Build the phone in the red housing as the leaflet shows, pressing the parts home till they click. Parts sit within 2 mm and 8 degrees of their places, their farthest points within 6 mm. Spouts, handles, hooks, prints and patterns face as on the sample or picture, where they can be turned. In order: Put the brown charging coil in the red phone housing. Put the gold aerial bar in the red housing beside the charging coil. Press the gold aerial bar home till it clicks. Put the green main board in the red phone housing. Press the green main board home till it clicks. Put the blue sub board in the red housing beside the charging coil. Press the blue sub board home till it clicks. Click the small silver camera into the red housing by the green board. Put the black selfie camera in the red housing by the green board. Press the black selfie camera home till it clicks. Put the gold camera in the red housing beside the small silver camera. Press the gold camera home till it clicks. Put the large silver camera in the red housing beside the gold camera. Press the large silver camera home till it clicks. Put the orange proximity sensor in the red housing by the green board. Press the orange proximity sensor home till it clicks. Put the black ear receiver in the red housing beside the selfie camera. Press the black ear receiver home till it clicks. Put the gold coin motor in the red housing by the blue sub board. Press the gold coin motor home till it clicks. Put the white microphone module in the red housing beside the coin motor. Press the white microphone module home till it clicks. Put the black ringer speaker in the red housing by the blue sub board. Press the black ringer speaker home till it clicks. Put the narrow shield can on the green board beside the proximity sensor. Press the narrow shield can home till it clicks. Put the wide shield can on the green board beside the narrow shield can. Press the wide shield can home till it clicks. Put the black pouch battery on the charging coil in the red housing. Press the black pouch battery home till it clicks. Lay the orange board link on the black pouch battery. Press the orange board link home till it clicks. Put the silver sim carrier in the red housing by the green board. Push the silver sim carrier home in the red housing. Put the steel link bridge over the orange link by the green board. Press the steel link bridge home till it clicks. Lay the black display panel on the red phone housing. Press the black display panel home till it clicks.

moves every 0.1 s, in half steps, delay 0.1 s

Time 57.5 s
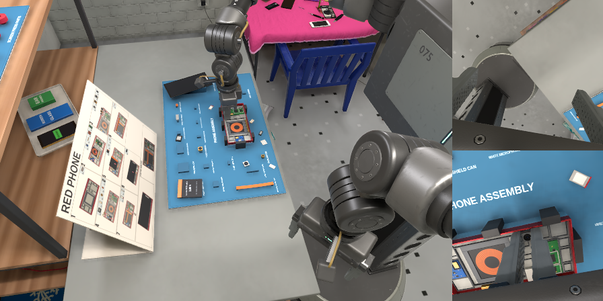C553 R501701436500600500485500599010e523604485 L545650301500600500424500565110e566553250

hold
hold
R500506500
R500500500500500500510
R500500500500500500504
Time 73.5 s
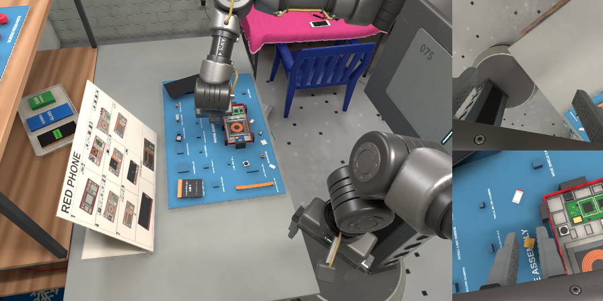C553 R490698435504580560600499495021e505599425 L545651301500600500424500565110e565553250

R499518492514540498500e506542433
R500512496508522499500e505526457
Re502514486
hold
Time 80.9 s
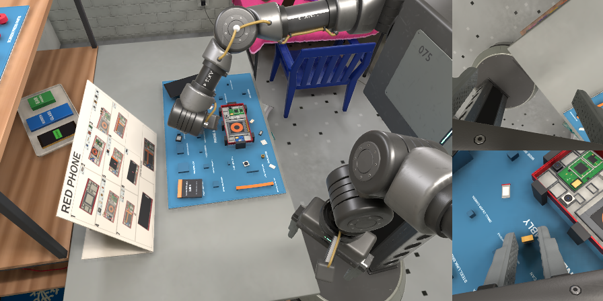C553 R486704433520576561595500469024e506609417 L545651301500600500424500565110e566553250

R500504500500500500484
hold
hold
hold
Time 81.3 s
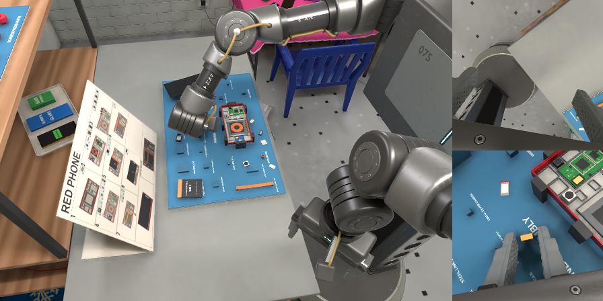C553 R486705433520576561595500469016e506610417 L545651301500600500424500565110e566553250

hold
hold
R500500500500500500495
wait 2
R500498502492500503500
R500498502484500504500
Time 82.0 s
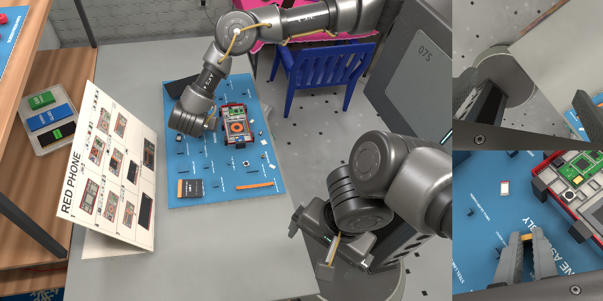C553 R486705433520577561595500469012e506609418 L545651301500600500424500565110e566553250

R500496504473500509500
R502498502465500512500e496448603
R500496504455500515500
R502498502449500516500
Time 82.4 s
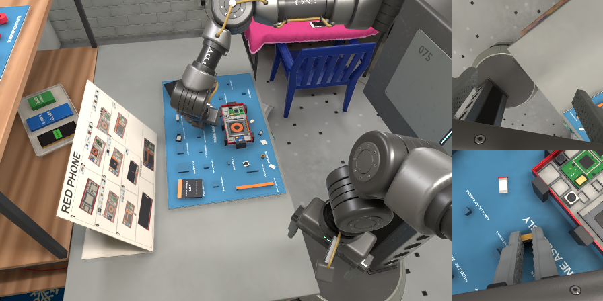C553 R486705433515587546595500469012e505603431 L545650301500600500424500565110e566553250

R502498502444500517500e534480671
R502498500440500519500
R500500500438500519500e571524681 Le500500502
R500502500438500521500
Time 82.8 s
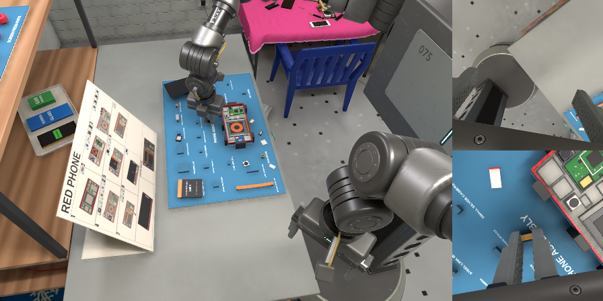C553 R487704433504599511595500469012e510598461 L545651301500600500424500565110e566553250

R500504502440502521500
R500502500444500519500
R500504500449500516500
R498504500457500515500
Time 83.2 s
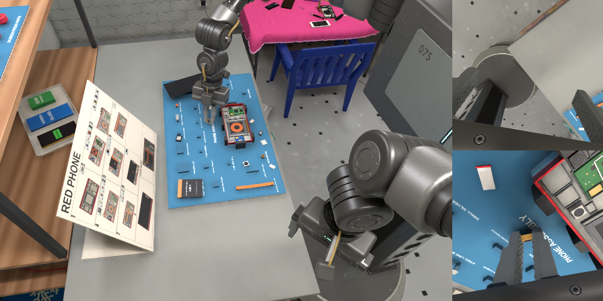C553 R487704433490594469595500469012e529605493 L545650301500600500424500565110e566553250

R500506500467500512500
R500504500477500509500
R502502500486500504500
R500502500494500501510
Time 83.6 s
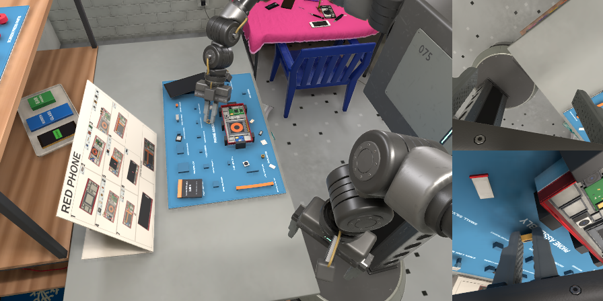C553 R486705433484587453595500468012e536609499 L545650301500600500424500565110e566553250

R500500498498498500509
hold
hold
hold
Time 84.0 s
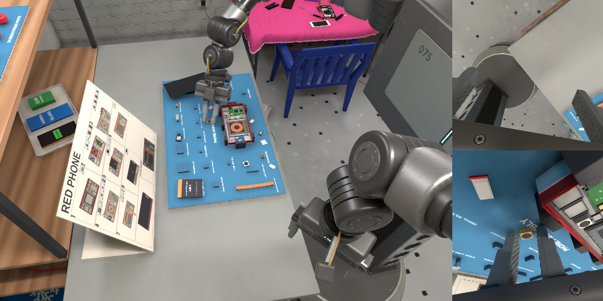C553 R486705433485586452595500469021e536609500 L545651301500600500424500565110e566553250

hold
R500500500510502497500
R500498500521502494500
R500498500535500488500
R502498502543500485500
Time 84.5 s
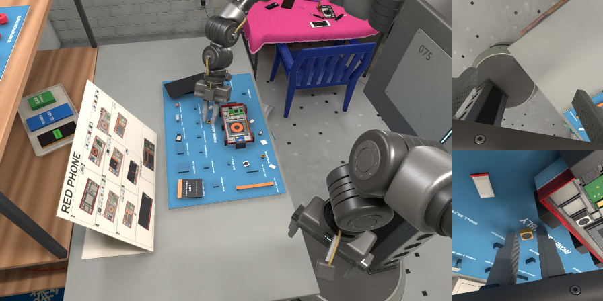C553 R486705433486591460595500468021e534608498 L545650301500600500424500565110e566553250

R500500500548500482500e426468416
R500502502549502484500
R498502502541502487500
R500504502533502490500
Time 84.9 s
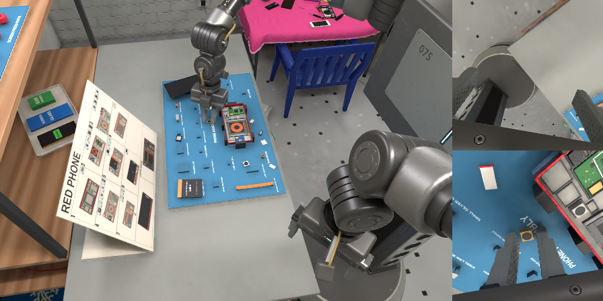C553 R486705433497600492595500468021e519602480 L545651301500600500424500565110e565552250

R500502502519500494500
R502500500508500497487
hold
hold
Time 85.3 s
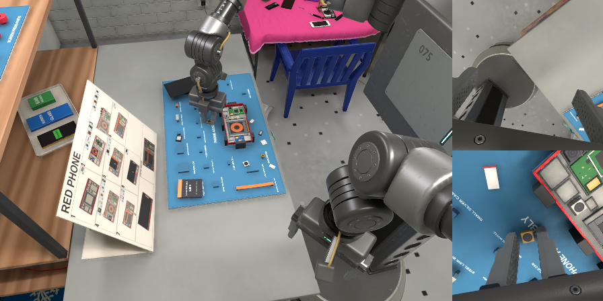C553 R486705433500600500594500467016e516602475 L545651301500600500424500565110e565552250

R500500500
hold
hold
R500500500500500500495
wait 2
R500490500
R502478500500498500500
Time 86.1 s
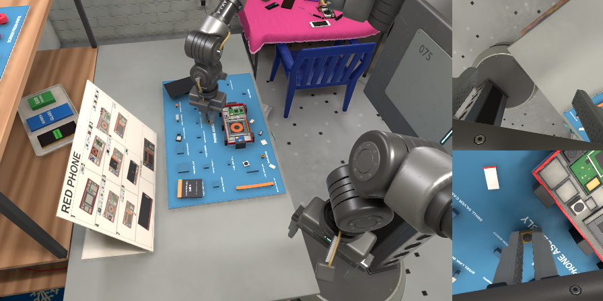C553 R486705433500600500594500467012e516602474 L545651301500600500424500565110e566552250

R504468502500486500500
R506468503500472500500
R511474505500454500500
R515480506500440500500
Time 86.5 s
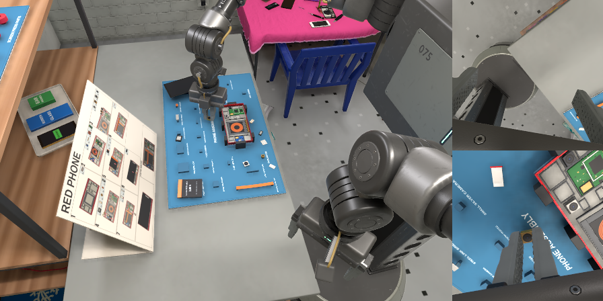C553 R487700434500600500598500479012e517598477 L545651301500600500424500565110e566552250

R521486510500424498500e507478511
R523486511500412500500e510484513
R523490511500402500500e512494519
R525496511500396500500
